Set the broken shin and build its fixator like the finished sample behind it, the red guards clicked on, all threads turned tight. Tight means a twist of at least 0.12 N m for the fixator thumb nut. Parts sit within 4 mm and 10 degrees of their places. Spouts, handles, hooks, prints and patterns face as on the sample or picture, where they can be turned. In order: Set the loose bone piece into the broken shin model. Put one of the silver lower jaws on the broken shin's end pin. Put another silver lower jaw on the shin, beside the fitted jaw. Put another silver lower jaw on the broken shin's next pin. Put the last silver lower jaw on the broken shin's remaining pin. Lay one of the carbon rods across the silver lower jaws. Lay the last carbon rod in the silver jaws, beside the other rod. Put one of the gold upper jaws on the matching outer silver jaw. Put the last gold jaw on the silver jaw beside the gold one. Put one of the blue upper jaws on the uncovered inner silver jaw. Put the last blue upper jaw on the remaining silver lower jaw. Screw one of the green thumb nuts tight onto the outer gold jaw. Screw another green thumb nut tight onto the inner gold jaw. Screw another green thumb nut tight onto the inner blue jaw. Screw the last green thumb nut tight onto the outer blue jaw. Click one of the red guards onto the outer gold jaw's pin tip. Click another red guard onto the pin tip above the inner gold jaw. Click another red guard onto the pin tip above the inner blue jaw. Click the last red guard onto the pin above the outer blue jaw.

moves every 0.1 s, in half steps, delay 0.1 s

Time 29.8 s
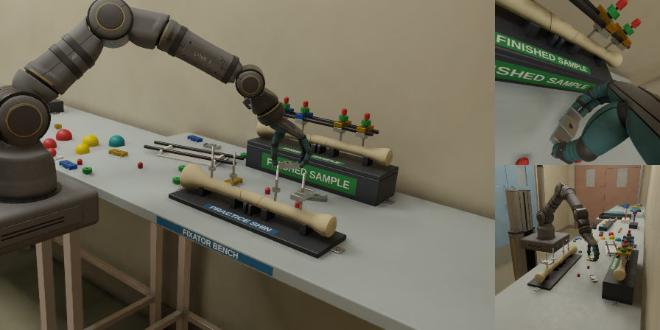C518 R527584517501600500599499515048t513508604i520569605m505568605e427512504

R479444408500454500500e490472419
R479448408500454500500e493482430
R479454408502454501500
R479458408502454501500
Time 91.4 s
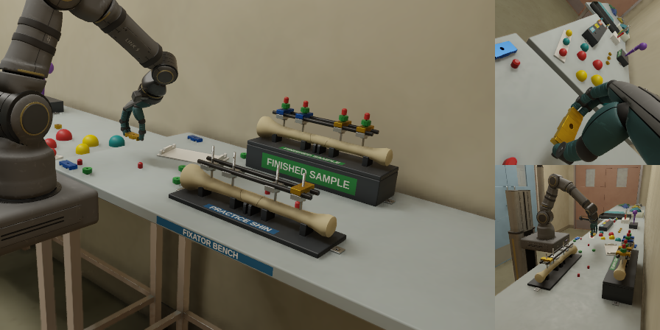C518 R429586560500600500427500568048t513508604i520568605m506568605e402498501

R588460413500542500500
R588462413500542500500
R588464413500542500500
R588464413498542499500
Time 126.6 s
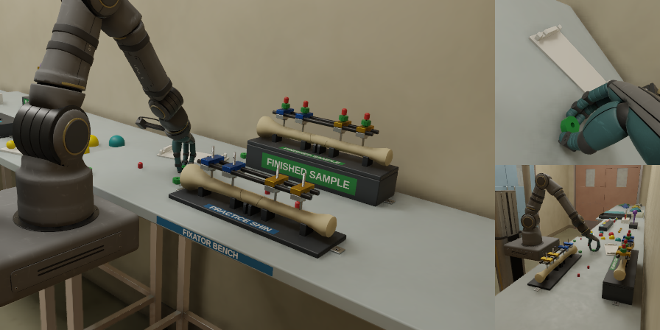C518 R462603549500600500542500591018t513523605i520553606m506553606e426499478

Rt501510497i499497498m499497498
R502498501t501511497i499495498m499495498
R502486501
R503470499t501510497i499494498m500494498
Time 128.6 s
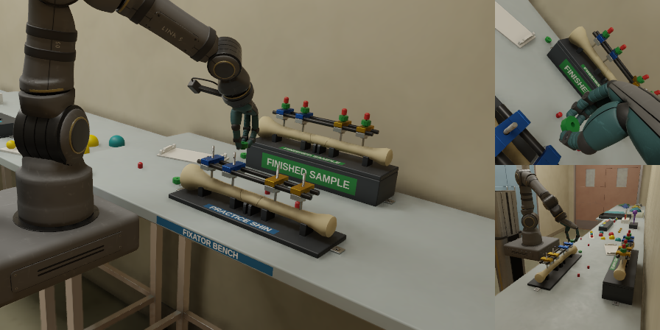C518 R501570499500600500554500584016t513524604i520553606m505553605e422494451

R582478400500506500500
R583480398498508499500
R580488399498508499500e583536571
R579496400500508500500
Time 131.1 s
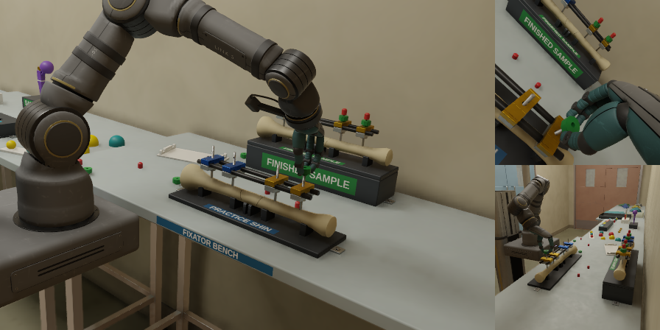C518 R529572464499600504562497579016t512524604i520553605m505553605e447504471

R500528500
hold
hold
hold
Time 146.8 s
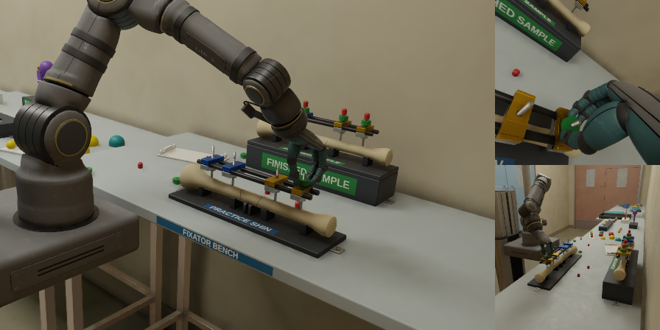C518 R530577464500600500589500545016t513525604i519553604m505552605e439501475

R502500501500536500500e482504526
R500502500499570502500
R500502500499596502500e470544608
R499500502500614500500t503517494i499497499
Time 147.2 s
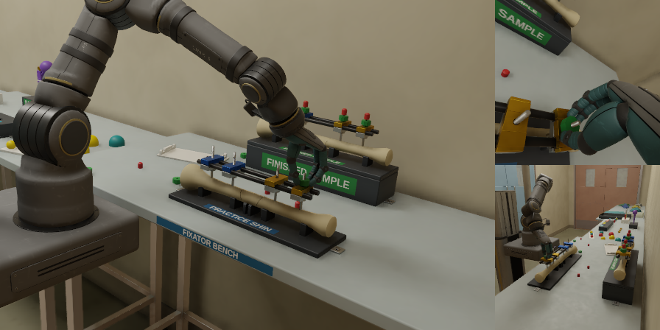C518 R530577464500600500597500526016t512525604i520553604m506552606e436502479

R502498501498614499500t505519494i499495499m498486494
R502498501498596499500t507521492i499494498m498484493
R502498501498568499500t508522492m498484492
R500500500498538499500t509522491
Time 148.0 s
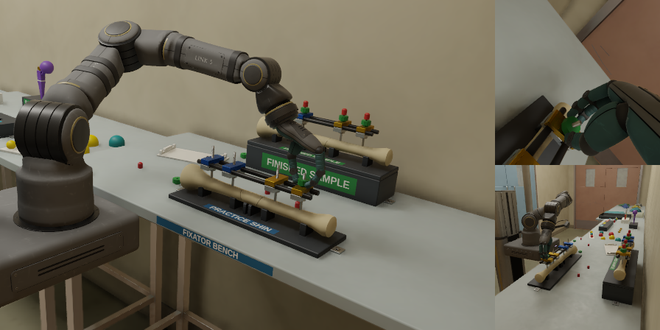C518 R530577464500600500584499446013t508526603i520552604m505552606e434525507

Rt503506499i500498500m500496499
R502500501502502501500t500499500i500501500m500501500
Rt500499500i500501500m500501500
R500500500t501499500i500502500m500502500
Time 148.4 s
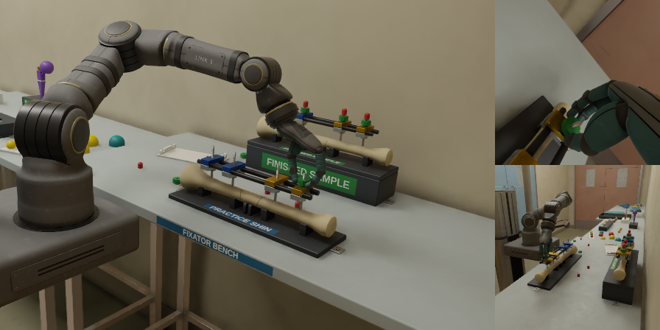C518 R530577464500600500584500445016t507524603i520553604m505554606e434525507

R500496500t501498500i500503500m500502500
R500482500t502494500i500506500m500507499
R498464503t503497500i500503500m500504499e495498501
R481446516500496500500t503495501i500506501m500506500e475492503
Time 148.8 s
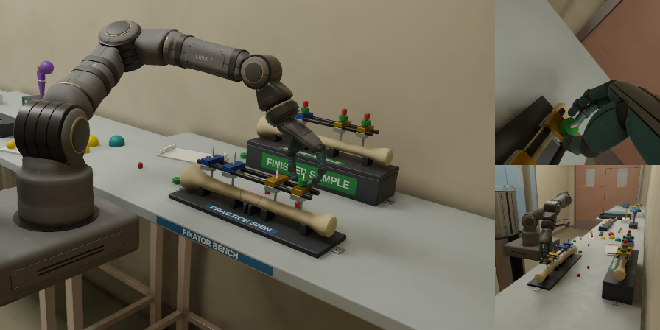C518 R530575464500600500584500445025t508521603i520558604m505558606e434525507

R462440536500490500500t503496501i500504501m500503500e449488507
R436448559500484500500t503497501e418488511
R419464575500480500500e397496515
R408480587499478502500
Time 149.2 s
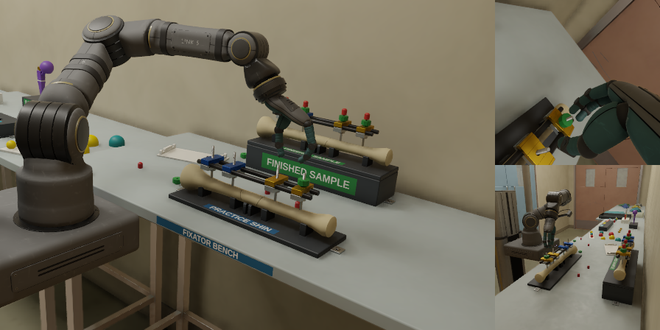C518 R521565472500600500587500451033t512517604i520562605m505562606e426523508

R404492589499478502500
R403502591499478502500
R404510589500478500500
R404516589502476501500e389538487
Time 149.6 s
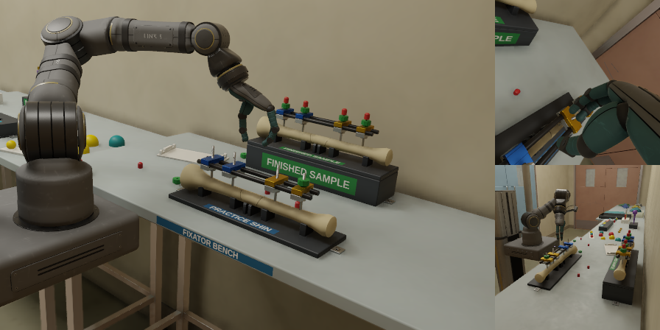C518 R504564488501600500593499463033t512516605i520562605m505562606e404525509

R405522588501476503500
R407526589499478502500
R408532587499478502500
R411540586502478501500
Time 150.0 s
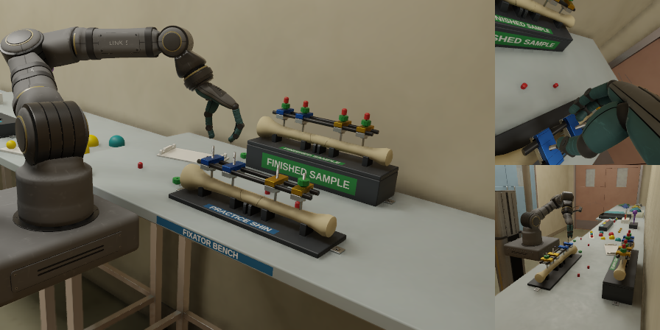C518 R486568504501600500597499477033t512516605i520562605m505562606e384532506

R413548583501478503500
R417560579501480503500
R423572573499482502500e444548461
R440588557500486500500e456548469
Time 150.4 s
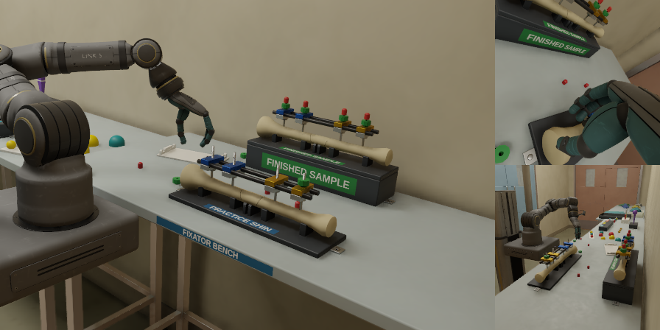C518 R469577519500600500600500491033t512516605i520562605m505562606e370540498

R456598541502490501500e471542478
R478586522502494501500e482530487
R492564509
R502534501
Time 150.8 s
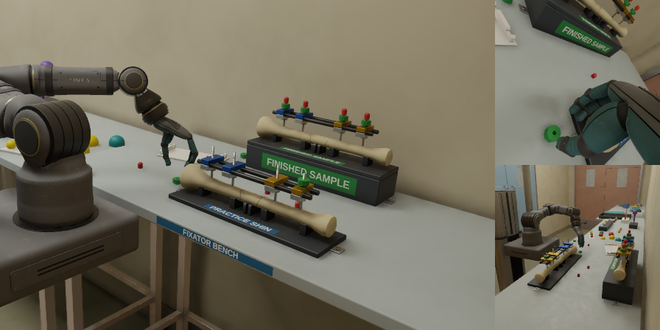C518 R462594526501600500600499497033t512516605i520562605m505562606e363548493

hold
hold
hold
R501508498
R502516497
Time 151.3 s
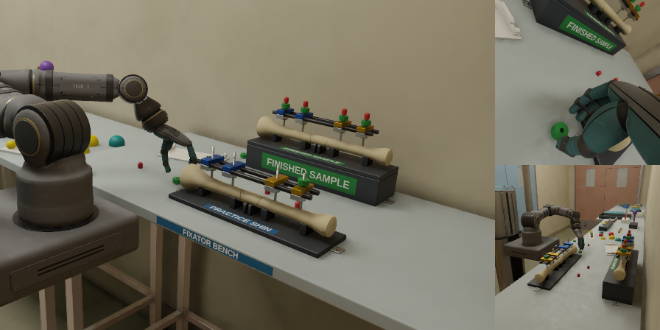C518 R462597526500600500600500497033t512516605i520562605m505562606e363549493

R502522497
R502524497t500504500i500498500m500497500
R503522499t500506500i500496500m500494500
R503520499t500506500i500496500
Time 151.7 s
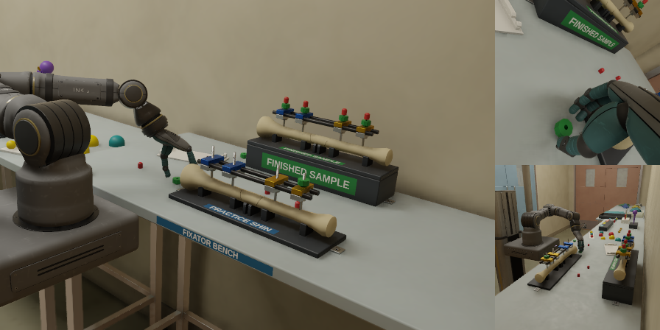C518 R462600525500600500600500497032t512517605i520562605m505561606e363550493

R503512499t500505500i500496500m500494500
Rt500505500i500496500m500494500
Rt500504500i500496500m500494500
Rt500499500i500496500m500500499
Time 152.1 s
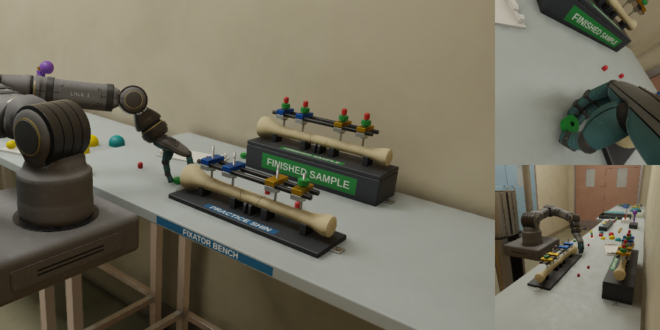C518 R462603525500600500600500497019t513523605i520557605m505554606e363551493

Ri500495500
Rt500505499i499500500m500497499
Rt501510498i499499499m500494499
R502498501
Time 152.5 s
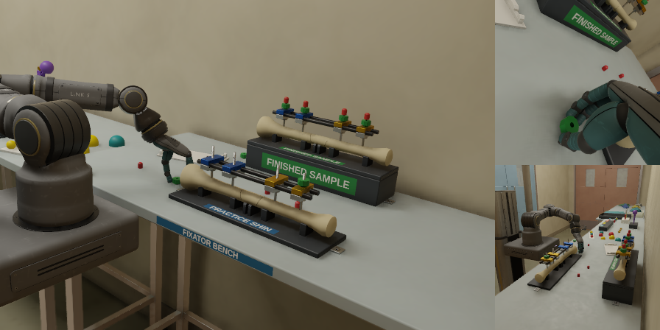C518 R462603525500600500600500497019t512522605i520554606m505554605e363551493

R502484501t501509498i500497499
R503464499t500509498
R508432495500498500500m500494498e501482498
R514406488500494500500e507468500
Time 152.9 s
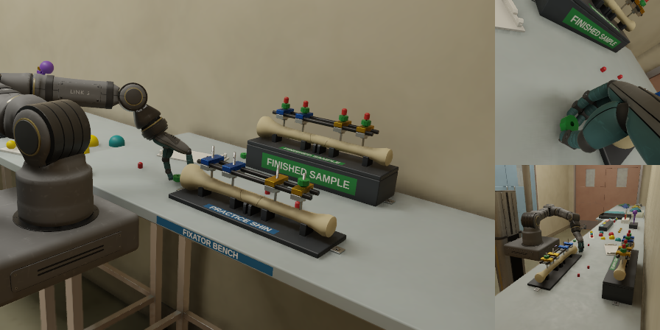C518 R461600525500600500600500497017t513524605i520555605m505553606e363550493

R529390475500488500500t500509497e519450504
R542390462499480502500t500511497i499496499m500494497e525434506
R557402448499474502500t500512497i499495499m500493497
R569416436500468500500
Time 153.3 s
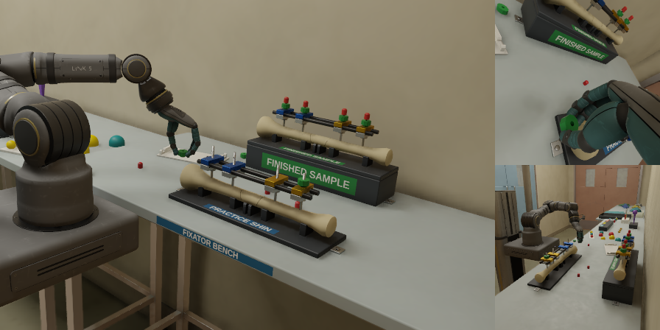C518 R466582522500600500600500504016t513525605i520555605m505553606e365541493

R579432427500464500500
R585446418500460500500
R589460414498458499500
R592472413499456497500
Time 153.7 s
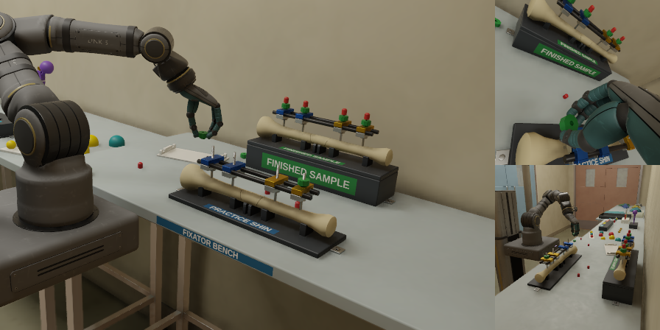C518 R479568509499600500597501525016t513525605i520555605m506552606e377522492

R592482413499456497500
R592490413500456500500
R592498413500456500500
R591504415500454500500
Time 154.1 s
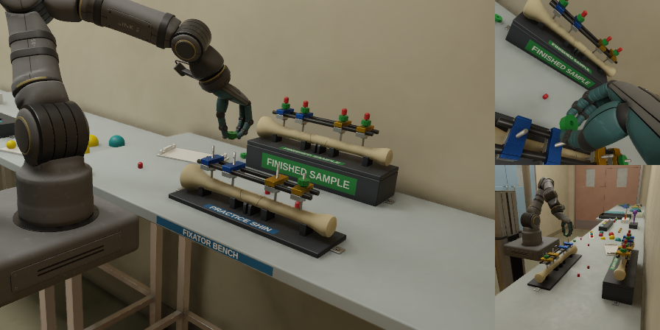C518 R496564494500600500586500551016t513525605i520554605m506552606e398502482

R587510417499456497500
R583514421499460497500
R565518439501470498500
R545518460501480498500
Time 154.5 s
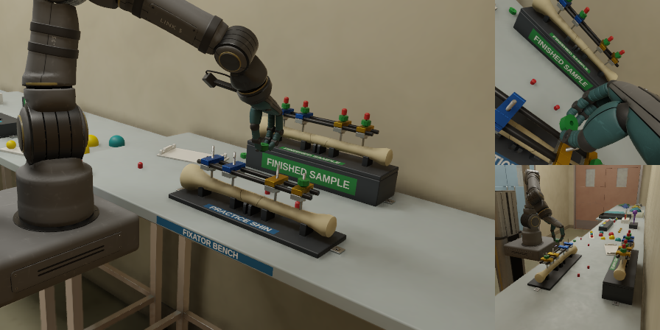C518 R512566479500600500569500572016t513525605i520554605m506552606e422494457

R523514481500490500500
hold
Rt500508498i499497499m500494498
hold
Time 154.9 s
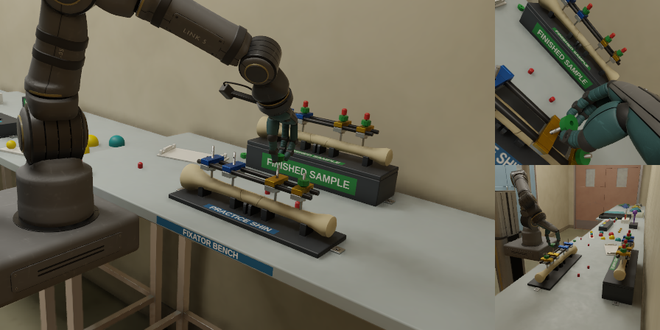C518 R518568473500600500562500579016t513525605i520554605m506552606e430496443

hold
hold
hold
R499500502
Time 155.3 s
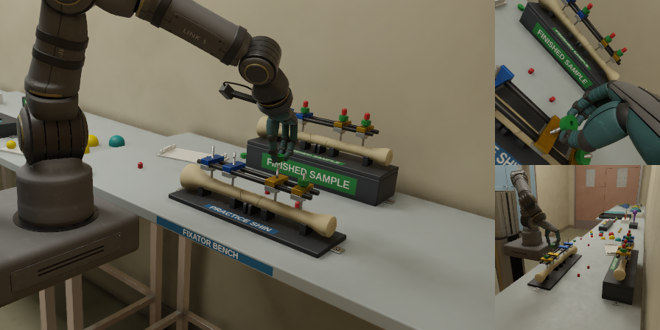C518 R518568473500600500562500579016t513525605i520555605m506552606e430496443

hold
hold
hold
R502500501499500497500
R502500501498500496500
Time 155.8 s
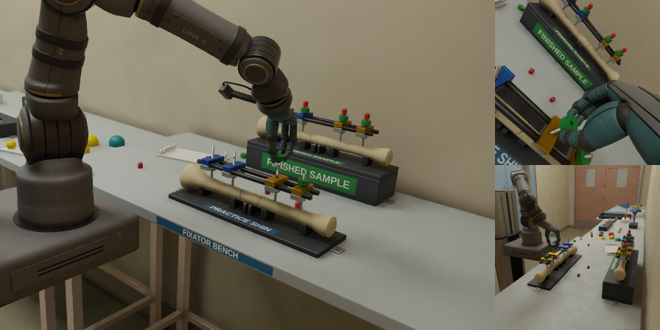C518 R517568473500600500562500579016t513525605i520555605m506552606e430496444

R502502501497500493500
R503502499
hold
hold
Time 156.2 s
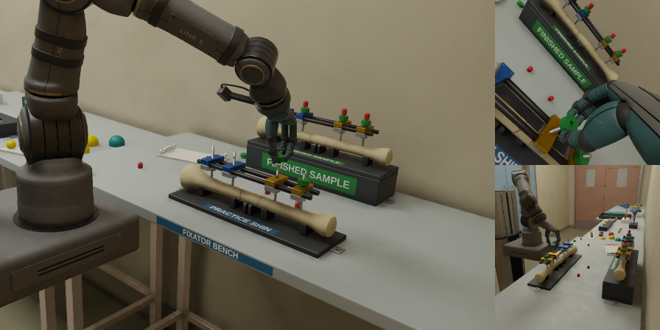C518 R518569473503600499562499579016t513525605i520555605m506552606e429495445

R502506501
R501514503
R501526503e508502495
R502534501
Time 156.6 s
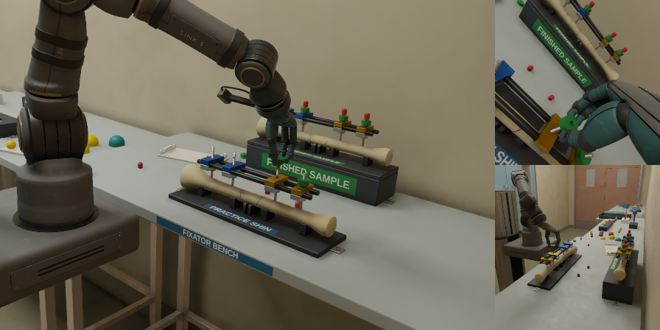C518 R518570473503600499562499579016t513525605i520555605m506552606e430496444

R502532501
R502526501t499508498i500497499m499494497
hold
hold
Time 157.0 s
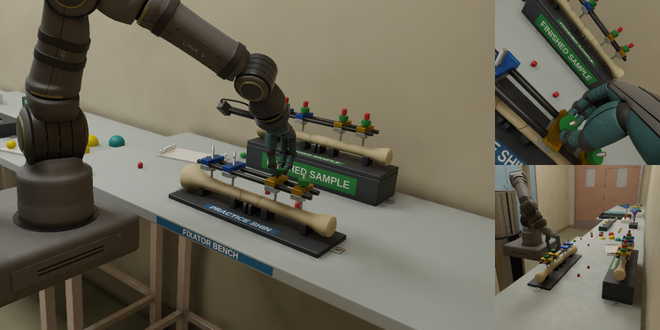C518 R518576473503600499562499579016t513524605i520554605m505552605e432497442

hold
R509500512501500503500t499507498i500499500m500496498
R516500524503500507500t500502500m500499500
R511500528t500501500i500501500m500501500
R502500527t501503499i500502500m500504501
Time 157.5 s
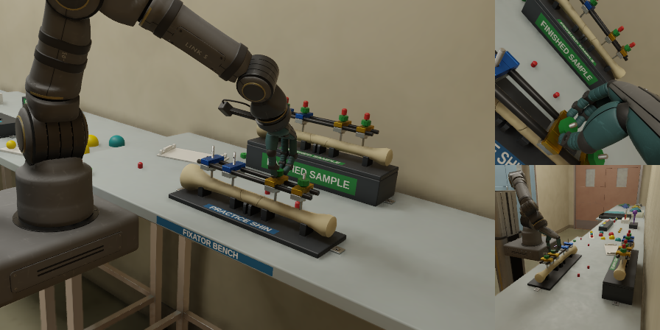C518 R519576474502600499562500579020t512519605i520553605m505550604e434497441

R497502528t502507499i500503500m500504500
R501502529t502508499i500504500m500504500
R512502526t500505499i500506500m500507500
R521500520t498503498i500506500m500508500
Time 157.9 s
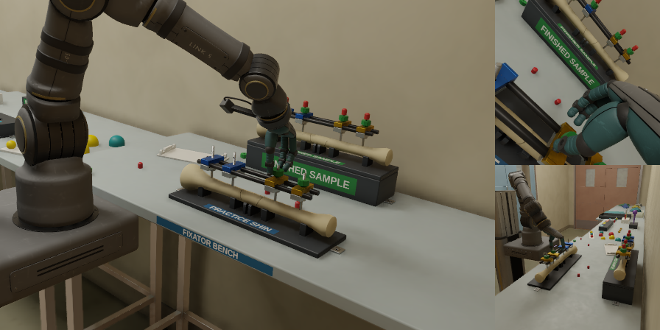C518 R518576479500600500562500579029t515514606i520556605m505554605e435497441

R529500510t496502498
R533500499
R530502485t494501499
R523502474t493499500
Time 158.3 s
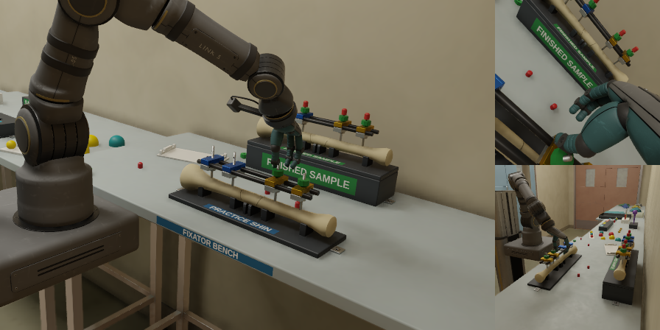C518 R522576482500600500562500578031t516519604i520562605m505562605e439499440

R508502467t494497500
R495500469t496495501
R484500476t498494501
R479500485t500495501
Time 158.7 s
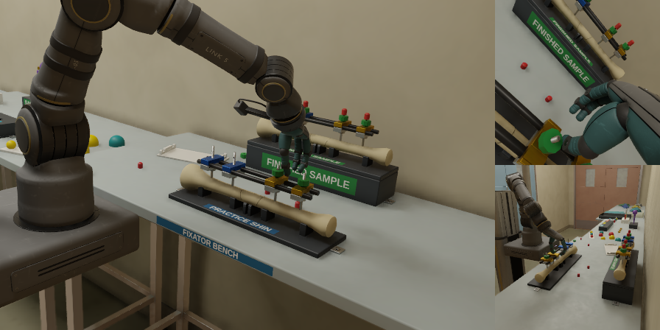C518 R525576477500600500562500578030t509520603i520562605m505562605e440500438

R475500494t502497501
R475500503t503500501
R477500514t504501500
R485500521t504502500
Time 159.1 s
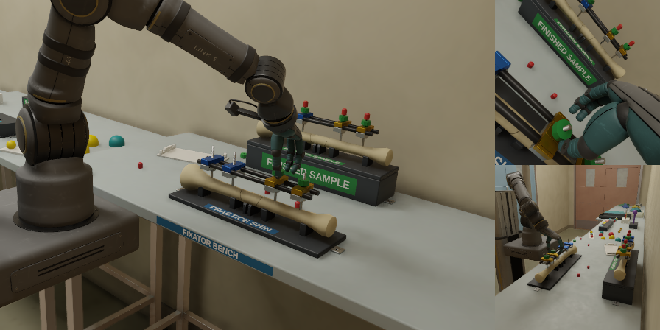C518 R520576475501600500562500578035t509515604i520562605m505562605e436498439

R493500526t505502500
R504500528t504504500
R514500527
R523500521t500506500
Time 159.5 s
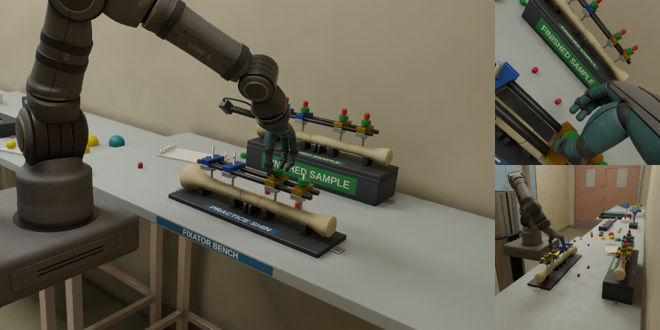C518 R518576479500600500562500579037t514512605i520562605m505562605e434498440

R529500510t499506499
R532500501t497505499
R529500487t495503499
R522502476t494500500
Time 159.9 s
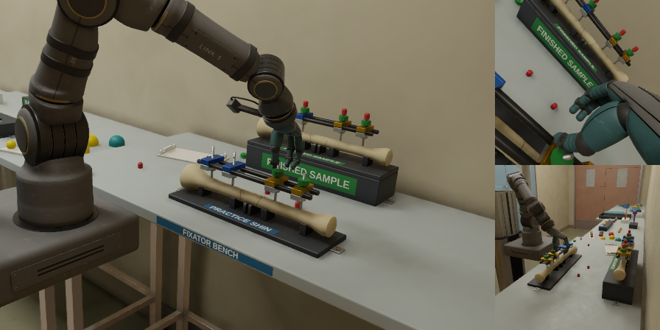C518 R522576482500600500562500578030t517519604i520562605m505562605e439499439

R509502470
R497502470t496496501
R485500475t498494501
R477500484t499493501
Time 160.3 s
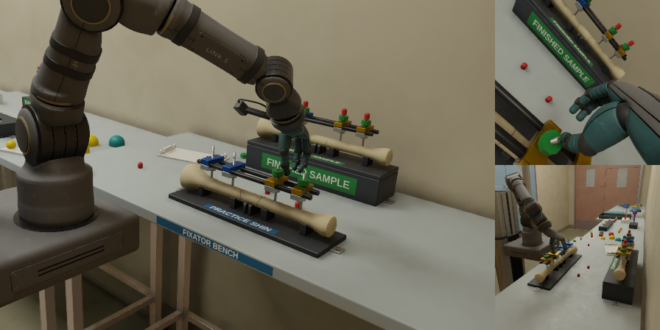C518 R525576477500600500562500578027t511522604i520562605m505562605e440500437

R474500493t501494501
R474500505t502495501
R477500514t503497500
R484500523t504498500
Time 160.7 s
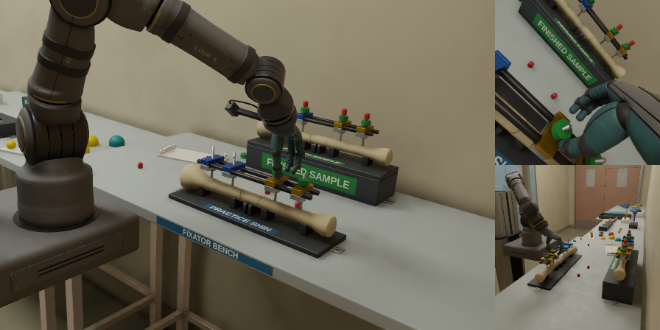C518 R520576475501600500562500578034t509515605i520562605m505562605e436499438

R493500526t504500500
R504500528t504502500
R513500524t503504500
R522500518t501506500
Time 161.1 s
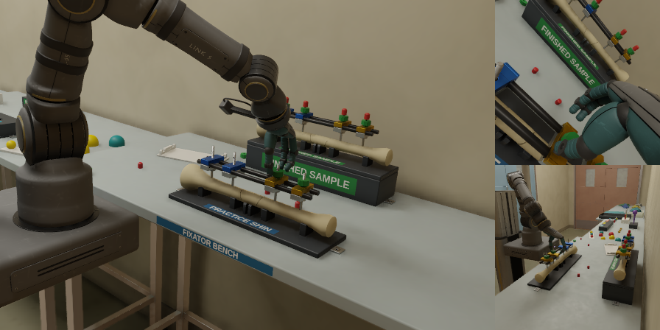C518 R518576479500600500562500579039t513511605i520562605m505562605e435498439

R529500510t499507499
R532500501t497507499
R532502486t495505499
R523502474t494502500
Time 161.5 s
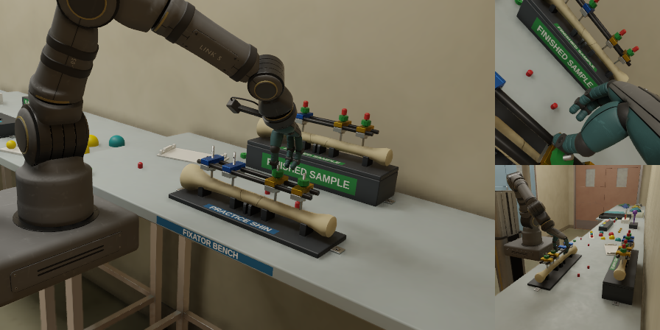C518 R522576482500600500562500579032t518518604i520562605m505562605e439500439

R509502470t494499500
R495502469t495496500
R484500476t497494501
R478500482t499494501
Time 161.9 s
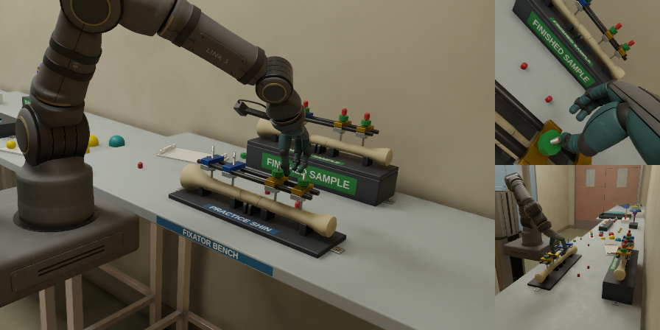C518 R525576477500600500562500578028t511522603i520562605m505562605e440501436

R474498493t501494501
R475500503
R477500514t503496500
R485502521t504498500
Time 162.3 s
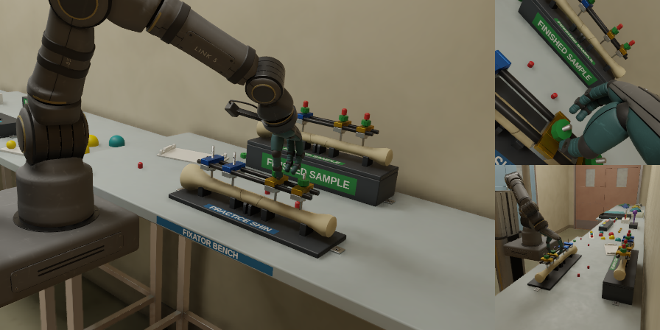C518 R520576475501600500562500579034t509515604i520562605m505562605e436499437

R493500526t505500500
R504500528t504503500
R513500524t503504500
R521500520t501506500
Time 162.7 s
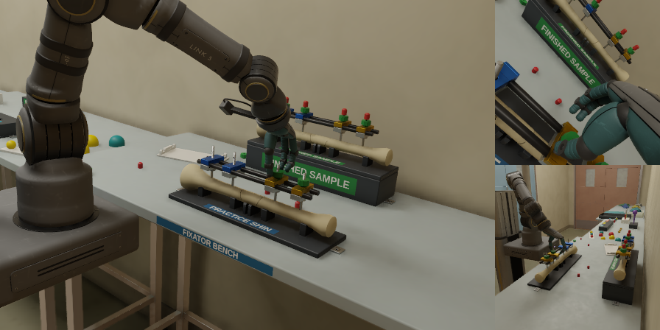C518 R518577479500600500562500579039t513511605i520562605m505562605e435498438

R529500510t499507500
R532500501t497507500
R529500487t495505500
R523500477t494502500e516508493
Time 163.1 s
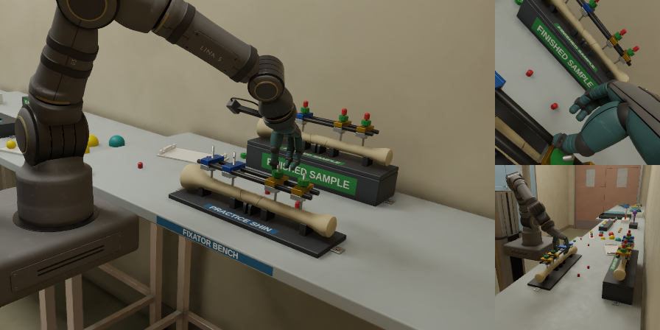C518 R522577482500600500562500578032t518518605i520562605m505562605e439500438

R513502478t494499500
Rt496496500
Rt497495500
Rt499495500
